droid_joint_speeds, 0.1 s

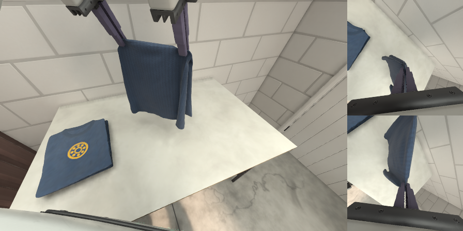R joints 127 -4 -91 64 -83 99 -7, 525 35 464, 46 -12 -88, 84 -27 48, 5. L joints 105 39 -60 76 80 -104 -72, 594 259 463, 46 -12 -88, 84 -26 47, 7. Torso joints 400. Base. Head 8 46. Camera 150 11 571, 69 10 -72, 14 -99 0

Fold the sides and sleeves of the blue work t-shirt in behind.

[-0.14, -0.12, 0.10, 0.01, 0.27, 0.10, 0.49, 0.97, -0.09, 0.03, -0.04, -0.16, 0.18, -0.19, -0.50, 0.95, 0.000, 0.000, 0.000, 0.00, 0.00, 0.00]
